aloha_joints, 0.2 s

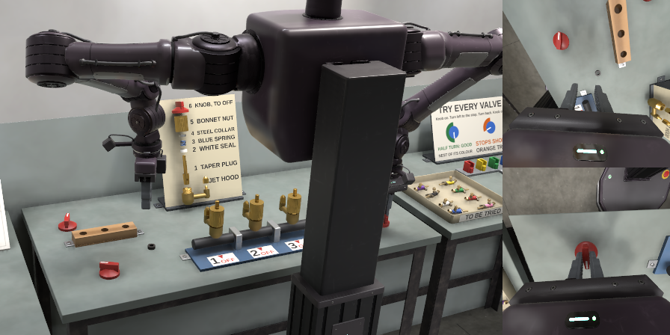R joints 74 92 -128 124 -40 -26 106, 213 -358 55, 0 0 -100, -5 100 0, 12. L joints 97 75 -125 131 -67 -16 -150, 301 283 156, 0 0 -100, 93 -38 0, 32. Torso joints 847. Base. Camera -1121 741 896, 82 -42 -40, -43 -90 6
[1.699, 1.314, -2.175, 2.291, -1.175, -0.285, -2.619, 0.29, 1.292, 1.602, -2.240, 2.161, -0.704, -0.460, 1.855, 0.11, 0.847, 0.000, 0.000, 0.000]

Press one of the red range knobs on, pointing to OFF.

[1.699, 1.313, -2.175, 2.289, -1.175, -0.284, -2.620, 0.29, 1.324, 1.575, -2.184, 2.234, -0.824, -0.483, 1.832, 0.00, 0.847, 0.000, 0.000, 0.000]
